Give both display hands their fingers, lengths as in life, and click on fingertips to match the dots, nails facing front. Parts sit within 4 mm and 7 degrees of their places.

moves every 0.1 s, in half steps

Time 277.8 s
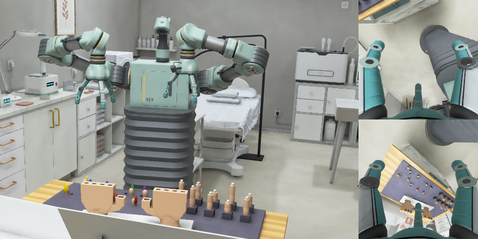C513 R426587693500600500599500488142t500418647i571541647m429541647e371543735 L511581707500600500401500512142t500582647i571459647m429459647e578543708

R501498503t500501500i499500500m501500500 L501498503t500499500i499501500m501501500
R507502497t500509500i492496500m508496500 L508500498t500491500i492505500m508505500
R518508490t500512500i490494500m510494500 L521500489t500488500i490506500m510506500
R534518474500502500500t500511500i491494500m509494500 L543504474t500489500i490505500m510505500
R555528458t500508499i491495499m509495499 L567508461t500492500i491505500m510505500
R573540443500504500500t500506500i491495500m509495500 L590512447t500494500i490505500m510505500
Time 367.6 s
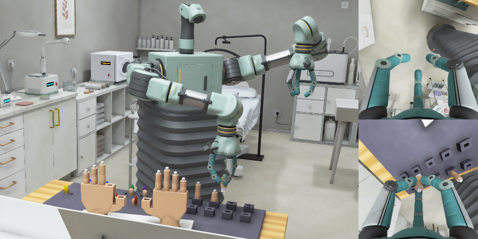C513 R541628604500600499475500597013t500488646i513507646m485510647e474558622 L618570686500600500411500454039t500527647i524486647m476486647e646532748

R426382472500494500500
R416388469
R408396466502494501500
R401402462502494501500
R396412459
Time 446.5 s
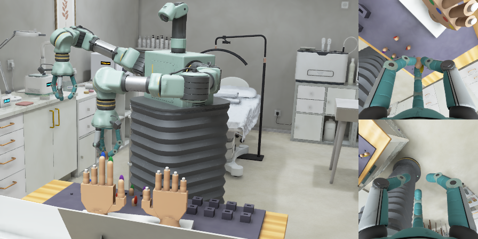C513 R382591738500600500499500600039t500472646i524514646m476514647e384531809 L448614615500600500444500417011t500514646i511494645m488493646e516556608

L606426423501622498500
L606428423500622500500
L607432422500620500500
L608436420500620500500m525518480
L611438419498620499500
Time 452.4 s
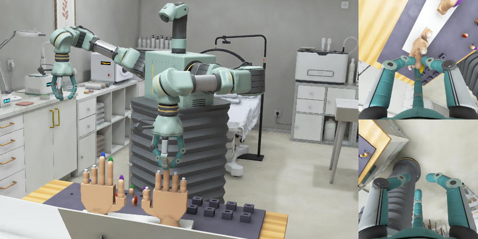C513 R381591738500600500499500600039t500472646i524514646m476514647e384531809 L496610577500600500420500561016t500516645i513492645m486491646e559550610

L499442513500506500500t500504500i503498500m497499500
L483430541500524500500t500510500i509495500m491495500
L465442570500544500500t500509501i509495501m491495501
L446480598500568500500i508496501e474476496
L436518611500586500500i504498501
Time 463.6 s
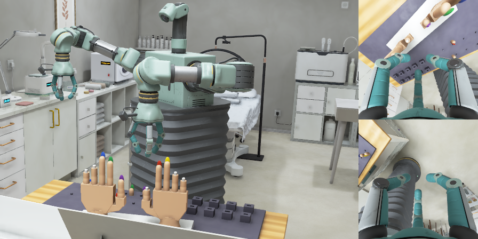C513 R382591738500600500499500600039t500472646i524514646m476514647e384531809 L479605594499600498407500536039t500527647i524486646m476486647e549547608

L424558601504538498500
L427568599503538499500
L431576596502538501500
L434582591502538501500
L437590586499538502500
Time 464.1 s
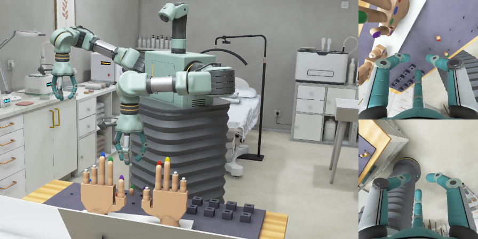C513 R382591738500600500499500600039t500472646i524514646m476514647e384531809 L464619613500600500419500559039t500527647i524486646m476486647e534552606

L440596581500538500500
L445604572499536502500e416550504
L453606563502534501500e421550507
Re498502496 L468602546502526501500e439554508
L479592532502518501500
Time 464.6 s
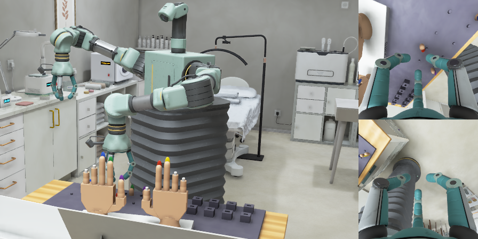C513 R381591738500600500499500600039t500472646i524514646m476514647e384531809 L453640627500600500436500577039t500527647i524486646m476486647e518561607

L493570516
L498548508499504502500
hold
L502510501
hold
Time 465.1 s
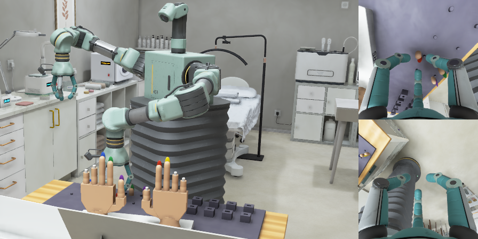C513 R382591738500600500499500600039t500472646i524514646m476514647e384532809 L452650629500600500439500580039t500527647i524486646m476486647e515568608

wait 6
L504498500
hold
hold
hold
L502512501t500496500i497502501m504503500
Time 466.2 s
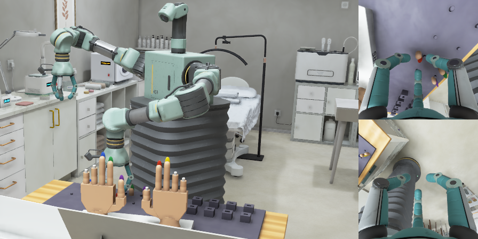C513 R382591738500600500499500600039t500472646i524514646m476514647e384532809 L452650629500600500440500580039t500527647i524486646m476486647e515568608

L503528502t500495500m505503500
L503542502t500495500i496502500
L504546500t500495500i495503500m505503500
L504538500t500495500i495503500m505503500
L503526499t500495500i495503500m505503500
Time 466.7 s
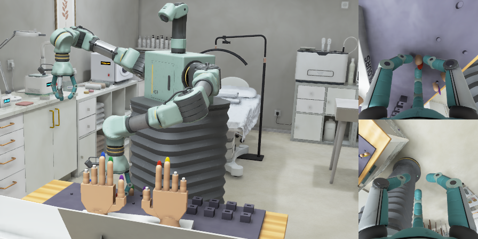C513 R381591738500600500499500600039t500472646i524514646m476514647e384532809 L452658629500600500440500580025t500520647i518490647m483490647e514572608

L502514501t500495500i495503500m505503500
Lt500495500i495503500m505503500
Lt500497500i495503500m503502500
Li498501499m503502499
Lt500491495i487507492m513508492
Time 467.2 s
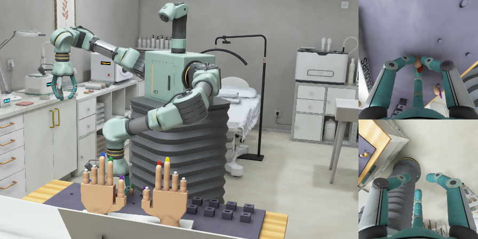C513 R382591738500600500499500600039t500472646i524514646m476514647e384532809 L452659629500600500440500580016t500516647i514492648m486492648e514573609

L503498502t500482490i477513484m523514484
L503484502t500480488i475514482m526515481
L503464499t500484492i480512487m521512487
L501430494500492500500t500485492
L498400487500484500500
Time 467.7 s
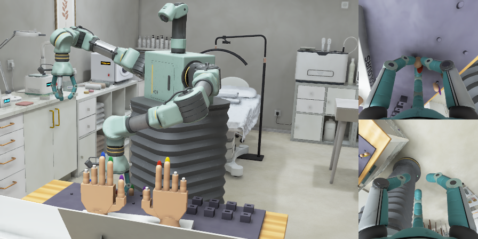C513 R381591738500600500499500600039t500472646i524514646m476514647e384532809 L452655629500600500439500579013t500514646i513493646m487493646e515571608

L495378476500472500500m521512487
L492368467500464500500
L490368454500458500500
L488372446500456500500
L485376435500456500500
